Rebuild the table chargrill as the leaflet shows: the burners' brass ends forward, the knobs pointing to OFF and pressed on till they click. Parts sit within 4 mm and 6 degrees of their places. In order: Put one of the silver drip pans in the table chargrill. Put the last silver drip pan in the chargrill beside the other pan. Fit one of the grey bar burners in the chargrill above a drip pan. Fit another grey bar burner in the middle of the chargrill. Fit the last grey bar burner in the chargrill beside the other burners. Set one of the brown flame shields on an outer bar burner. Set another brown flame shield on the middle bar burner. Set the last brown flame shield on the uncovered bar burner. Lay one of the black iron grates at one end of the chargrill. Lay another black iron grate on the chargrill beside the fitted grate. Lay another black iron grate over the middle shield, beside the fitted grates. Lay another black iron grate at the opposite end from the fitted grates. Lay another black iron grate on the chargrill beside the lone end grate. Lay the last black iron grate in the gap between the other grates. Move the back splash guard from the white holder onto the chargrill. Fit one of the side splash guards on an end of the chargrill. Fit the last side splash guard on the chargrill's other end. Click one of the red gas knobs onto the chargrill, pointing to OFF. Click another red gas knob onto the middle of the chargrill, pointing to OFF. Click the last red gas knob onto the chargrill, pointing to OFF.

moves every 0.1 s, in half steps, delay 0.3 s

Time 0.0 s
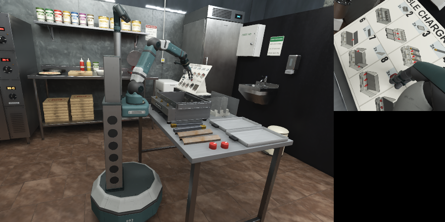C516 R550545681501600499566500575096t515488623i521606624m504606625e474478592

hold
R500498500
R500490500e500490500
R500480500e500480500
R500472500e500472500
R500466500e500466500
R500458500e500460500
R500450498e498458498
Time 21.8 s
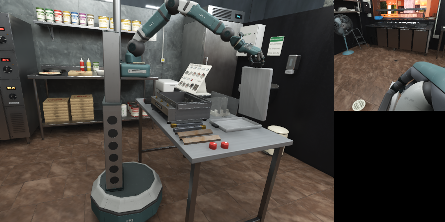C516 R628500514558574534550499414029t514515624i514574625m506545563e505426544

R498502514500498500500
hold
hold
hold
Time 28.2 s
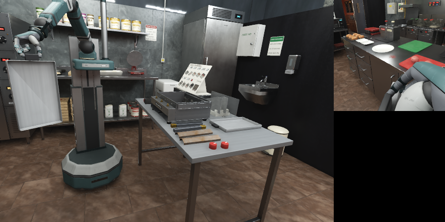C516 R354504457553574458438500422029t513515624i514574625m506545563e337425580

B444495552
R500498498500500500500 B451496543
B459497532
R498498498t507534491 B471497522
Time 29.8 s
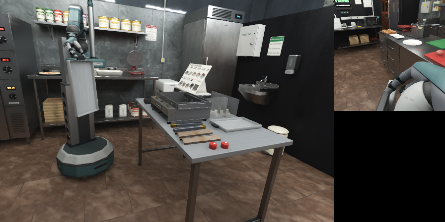C516 R378504509563574475464500407028t517516624i520574626m506545563e326425622

R523498513500494502500
R538496520502492502500
R550496526502490502500
R561496533502486504500
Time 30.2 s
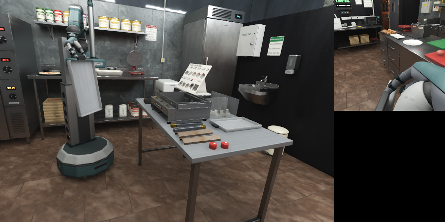C516 R379504509563574476464500407028t518516624i520574626m506545563e327425622

R570496538502484504500
R574496542502484504500t506534490i500467488
R575498546502484504500
R575496550502482504500
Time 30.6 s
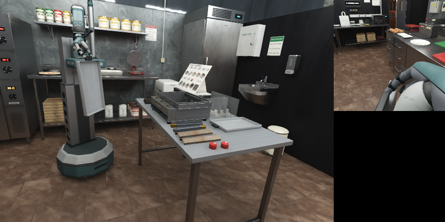C516 R389504515562576482472500404028t518516624i520574626m506545563e330425624

R575496552502482504500
R573496554500482504500
R571498554500482504500
R570498556502484504500
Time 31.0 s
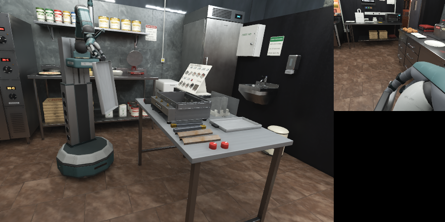C516 R404504524561579490484500401028t521516624i519574626m506545563e335425627

R570496558502484504500
R568496562500482504500
R566496563500482504500t502534490
R563498565502482504500
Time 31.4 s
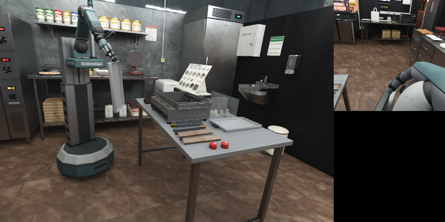C516 R419504536559581498496500400028t521516624i519574626m506545563e340425630

R563498565502482504500
R561498567500482504500
R559496569500482504500
R559496571500482504500
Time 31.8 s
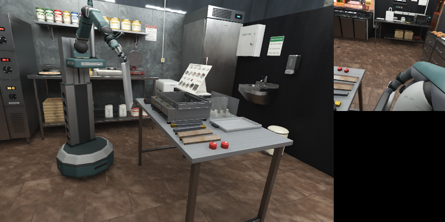C516 R433504549555583505510500400028t521516624i519574626m506545563e345424634

R557496571500482502500
R551496568500484502500
R543496563500484504500
R536496556500486502500
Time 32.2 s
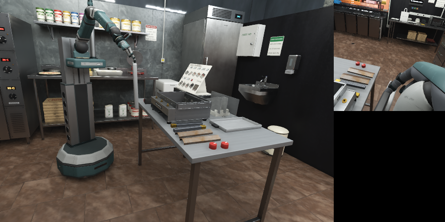C516 R445505563551585512523500403028t521516624i519574626m506545563e349425638

R529496547500490502500
R520496534500492502500
R514496524500494500500
R507498513t501533490
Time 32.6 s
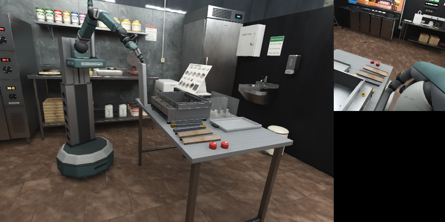C516 R454505576547587516533500406028t521516624i519574626m506545563e353425642

hold
hold
hold
R508508503
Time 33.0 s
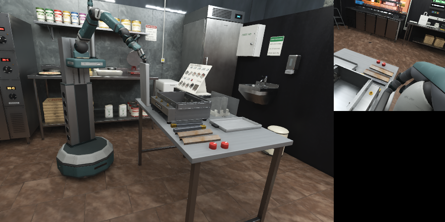C516 R458505582546587518537500407028t521516624i519574626m506545563e354425644

R517520506502500498500
R527532507502500496500
R533540508503500494500
R537544510503500492500
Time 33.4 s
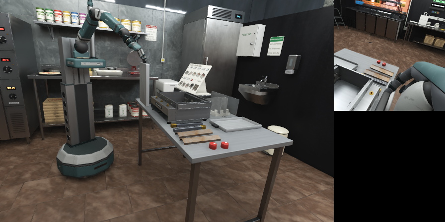C516 R458505582546587518537500407028t519516624i519574626m506545563e354425644

R537544512503500492500
R535538514503500494500
R527532511503500494500t504533491
R510534505
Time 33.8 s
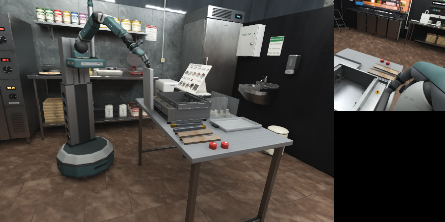C516 R465514584549585520537500407028t519516624i519574626m506545563e360431642

R496540498500500502500
R477540487499500508500t497535491
R458530477499500510500
R439528471499500512500
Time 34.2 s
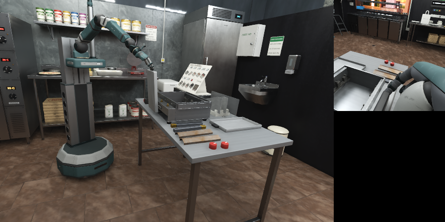C516 R471519586553582520537499407029t522514624i520572625m506545563e364436641

R429532468496500514500
R425538464496500516500
R424540463496500516500
R424544463496500516500t501536491
